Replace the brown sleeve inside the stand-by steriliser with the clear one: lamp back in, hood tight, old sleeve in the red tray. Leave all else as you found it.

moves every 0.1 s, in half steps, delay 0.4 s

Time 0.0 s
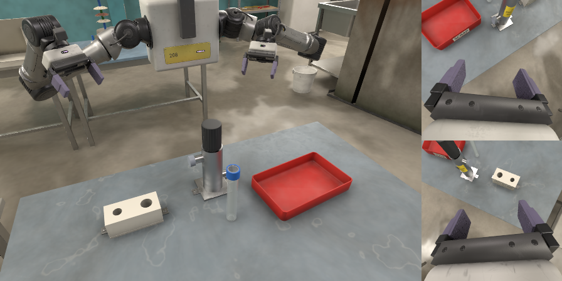C536 R413574416556572459442498418094e341595475 L541591474475573436406498534094e613589548

hold
R501496492500502502500 L495500490502498500500
R506492479502506502500 L486500477506496497500
R510484461504510504500 L474498458512496495500
R513478447505514506500e514454458 L467496443516494495500
R514474438505516506500e542484438 L464496435518492494500
R520470430507518505500e569500419 L459496430520490494500
R523468422507522507500 L455496422521490492500
R524464417507524507500 L448494416523490492500
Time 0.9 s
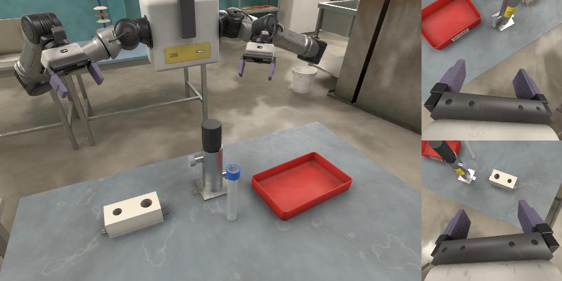C536 R414572410551575458438499422094e341589472 L537590468479578441405498532094e610590538

R524462415509524507500e574462431 L446494415526490494500
R524464413509524507500e567444441 L446496415526490496500e426448413
R524464413509524507500e567442447 L446496415524488496500e424438423
R524464415509524505500e574440451 L448494415524488494500
R524464415511524505500e574434459 L448494413526490496500e407446434
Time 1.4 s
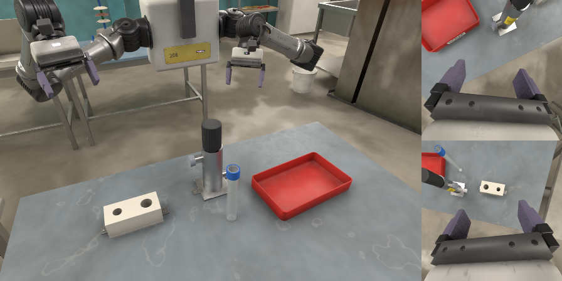C536 R420563389538581455424499435094e358585452 L524589446489590457403499522094e594585508

R521468422509522505500e573436465 L446494413526490498500e400440439
R520472430506520503500 L448494413524490498500
R513482451506514501500 L451494422522490498500
R507490471504508502500 L457494432518492498500
R502496484500506500500 L465496447514494499500
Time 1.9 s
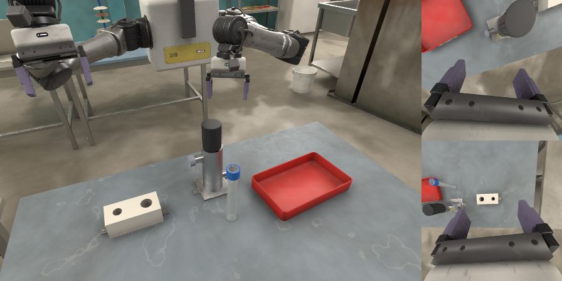C536 R427553366522587456411500454094e378568438 L510588423497598480401499512094e571571486

L477500464510496499500
R502502500500500500500 L490500479504496500500
L497500490500498500500
hold
R500500500
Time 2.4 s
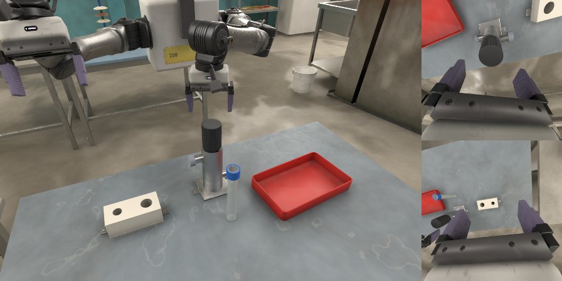C536 R429549356517589458407500463094e391558433 L498586404500600499400500504094e539560475

hold
L504508502
L510520503
L512534503500500500479
L508544501
L504548502
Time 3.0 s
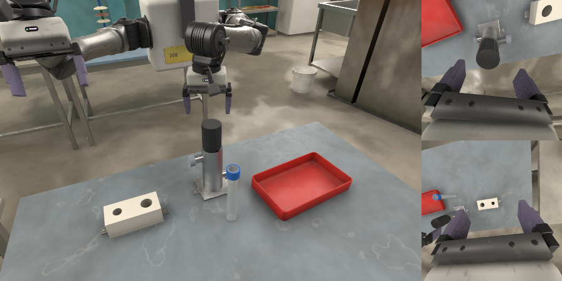C536 R430549356517589458407500463094e392558433 L497587402500600500400500503094e532558474

L502546502
L502546500
L500546500
L500540500
L500532500
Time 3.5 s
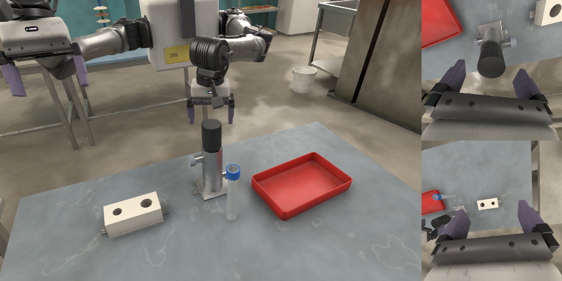C536 R430549356517589458407500463094e392558433 L499596403500600500400500503093e537564474

L500520500
hold
hold
L500500500500500500460
L500500500500500500460
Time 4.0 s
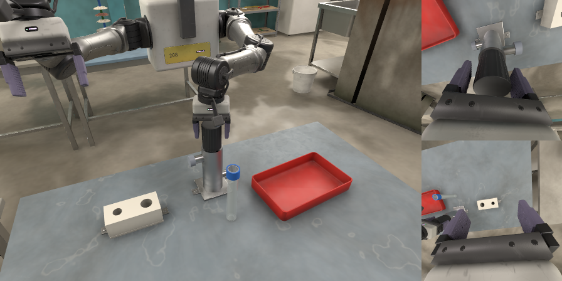C536 R430549356517589458407500463094e392558433 L499607403500600500400500503073e538571475

L500500500500500500460
hold
L498500500500500500460
L498500500500500500460
L500500500500500500490
L500500500502500500490
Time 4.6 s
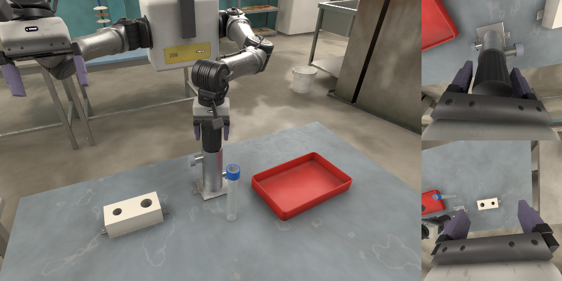C536 R430549356517589458407500463094e392558433 L499608403500600500400500503065e538572475

L500500500500500500490
hold
hold
hold
hold
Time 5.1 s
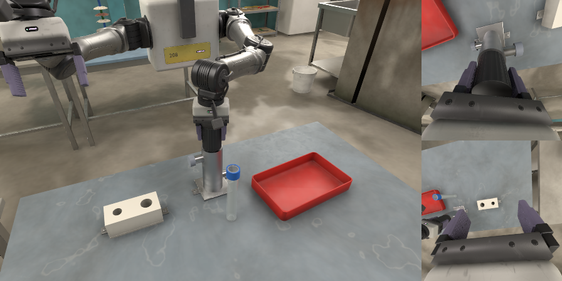C536 R430549356517589458407500463094e392558433 L499608403500600500400500503056e538572475

L500500500500456500500e500494498
L500498500500414500500
L500498500500398500500
L500498500500396500500
L500498500500396500500
L500498500500398500500
L500498500500398500500
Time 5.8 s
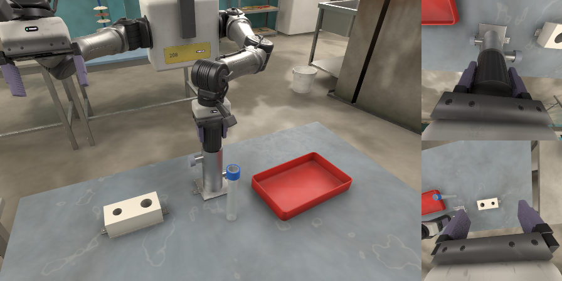C536 R430549356517589458407500463094e392558433 L499608403500600500407500463056e538571475

L500498500500398500500e500498500
L500498500502398500500
L502498500502398500500
L500498500500398500500
L500498500500396500500
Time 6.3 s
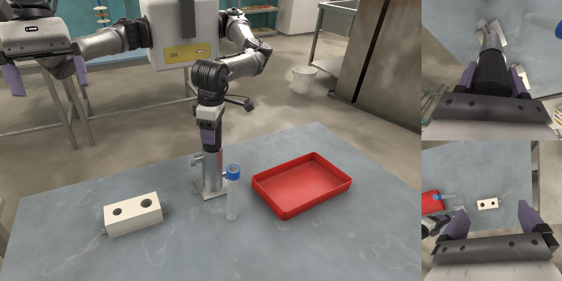C536 R430549356517589458407500463094e392558433 L499608403500600500480500402056e537574475

L500498500502398500500
L502498500502398500500
L500498500502398500500e498502502
L500498500502398500500
L500498500502398500500
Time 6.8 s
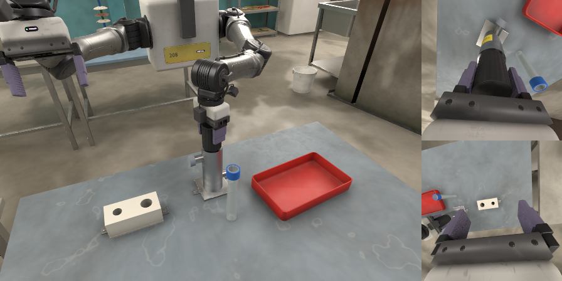C536 R430549356517589458407500463094e392558433 L499608403500600500570500428056e536575475

L500498500500398500500
L500498500500398500500
L500498500502398500500
L500498500502398500500e494502501
L500498500500398500500e504494500
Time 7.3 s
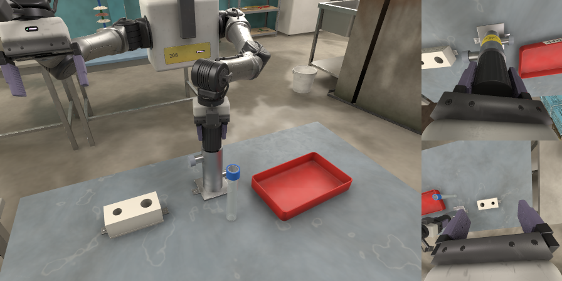C536 R430549356517589458407500463094e392558433 L499608403500600500598500517056e535577475

L500498500500396500500
L500496500500396500500e498502500
L500496500500398500500
L500496500500398500500
L500496500500398500500e496502498
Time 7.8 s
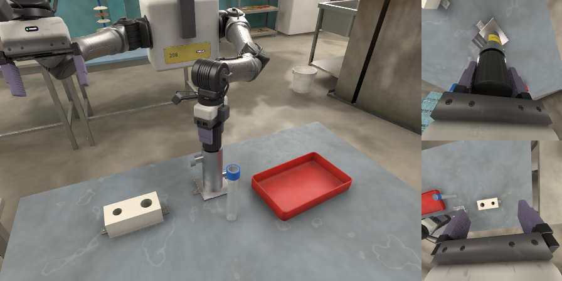C536 R430549356517589458407500463094e392558433 L499608403500600500541500591056e535578475

L500496500500406500500
L500496500500442500500
L500496500500480500500
hold
hold
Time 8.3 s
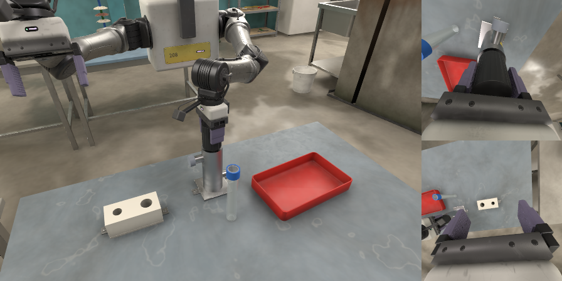C536 R430549356517589458407500463094e392558433 L499608403500600500448500585056e534580475

L500498500500500500510
L500498500500500500508
hold
hold
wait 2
L500500500500508500500
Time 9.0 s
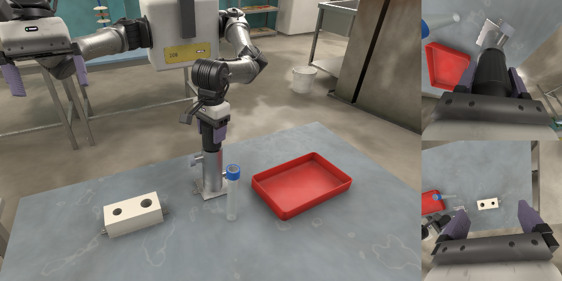C536 R430549356517589458407500463094e392558433 L499608403500600500434500575058e533580475

L500500500500544500500
L502500500500584500500
L502500500500604500500
L500500500500606502500
L500500500500606500500
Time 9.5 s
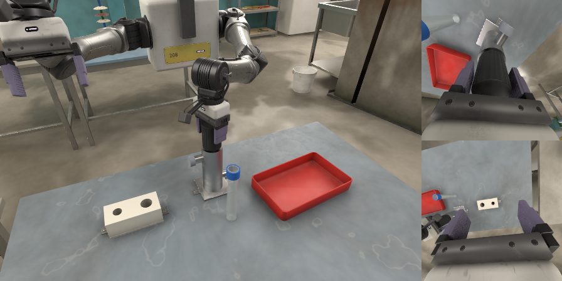C536 R430549356517589458407500463094e392558433 L499607403500600500440500580064e533580475

L500500500500606500500e506486497
L500500500500606500500
L502500500500606500500
L500498500500608500500
L500500500500608500500
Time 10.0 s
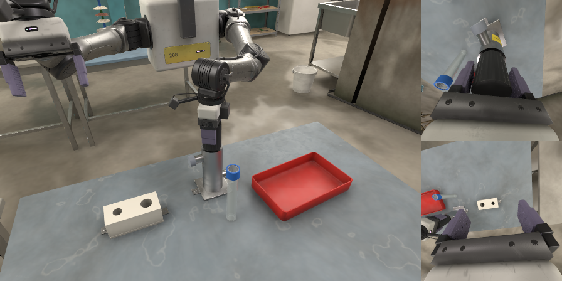C536 R430549356517589458407500463094e392558433 L499607403500600500532500595064e535579475

L500500500500606500500e506486499
L500500500500606500500
L500500500500606500500
L500500500500606502500
L500500500500606502500
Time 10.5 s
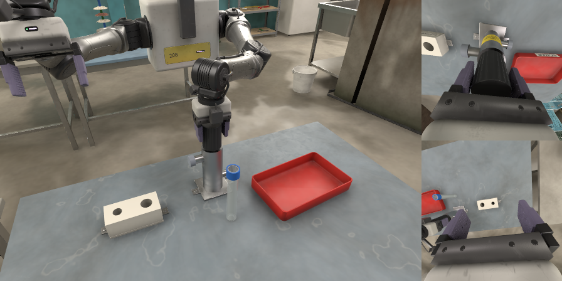C536 R430549356517589458407500463094e392558433 L499608403500600500597500522064e536576475

L500500500500606500500
L500500500500606500500
L500500498500608500500e502486500
L500500500500608500500
L500500500498606500500
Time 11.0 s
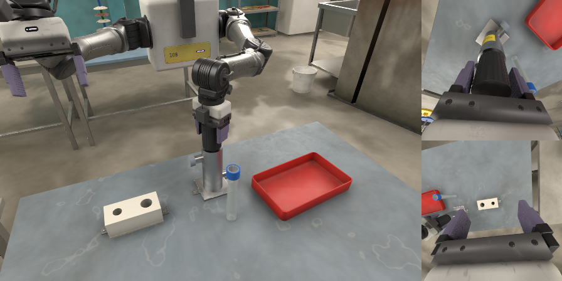C536 R430549356517589458407500463094e391558433 L499608403500600501571501429064e537574475

L500500500498606500500
L500500500500606500500
L500500500500606500500
L500500500500606500500
L500500500500608500500e504490502
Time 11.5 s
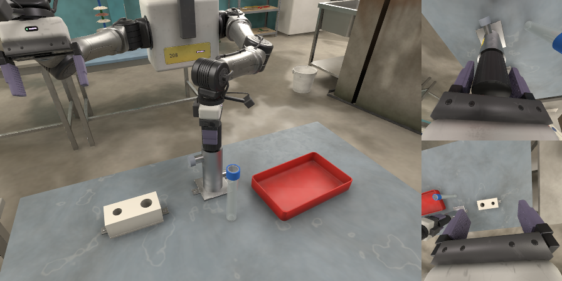C536 R430549356517589458407500463094e392558433 L499608403500600500477500403064e538572475

L500500500500606500500
L500500500500606500500
L500500500500600502500
L500500500500562502500
hold
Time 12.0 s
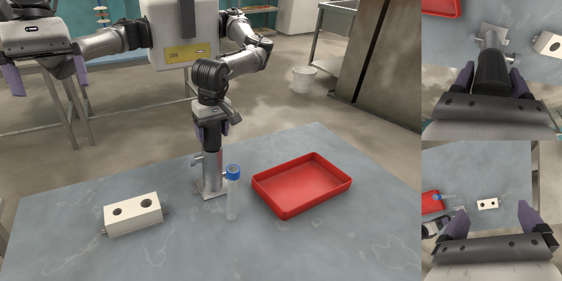C536 R430549356517589458407500463094e392558433 L499608403500600500405500469064e538570475

hold
L500500500500500500460
L500500500500500500460
L500500500500500500460
hold
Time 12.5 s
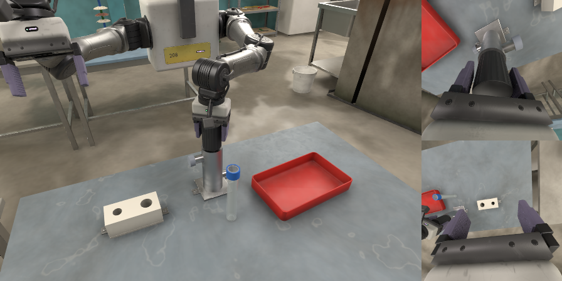C536 R430549356517589458407500463094e392558433 L499608403499600500403499526064e538570475

hold
L500500500500500498460
L502500500500492500490
L502500500500454500490
L500500500500414500490e500498498
L502500500500396500500
L502498500500392500500
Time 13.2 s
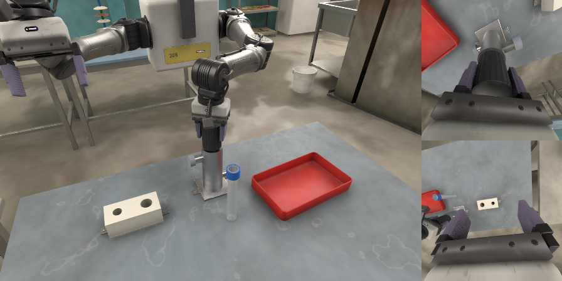C536 R430549356517589458407500463094e392558433 L499608403500600500403500525055e538570475

L502498500500390500500
L502498500502392500500
L502498500502392500500
L502498500502392500500e498498500
L502498500502392500500
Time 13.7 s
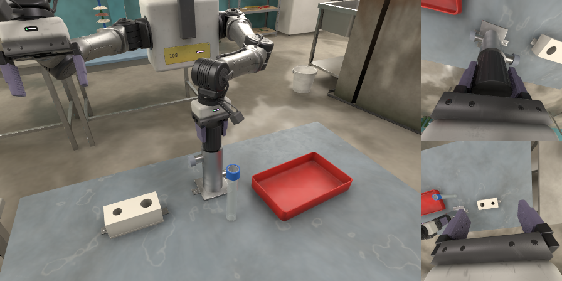C536 R429549356517589458407500463094e392558433 L499608403500600500417500444055e538571475

L502498500502392500500
L502498500502392500500
L502498500502392500500
L502498500502392500500
L502498500502392500500e496502500
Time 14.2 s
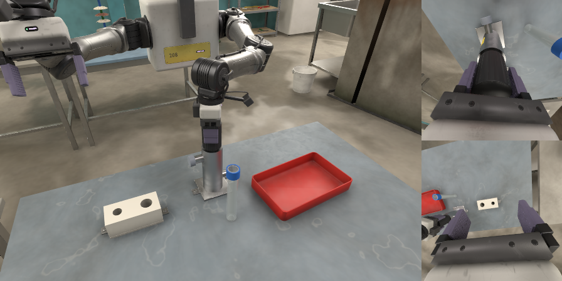C536 R429549356517589458407500463094e392558433 L499607403500600500505500400055e538572475

L502498500502392502500
L502498500502392502500
L500498500502390502500
L500498500502392502500e496504500
L500498500502392502500
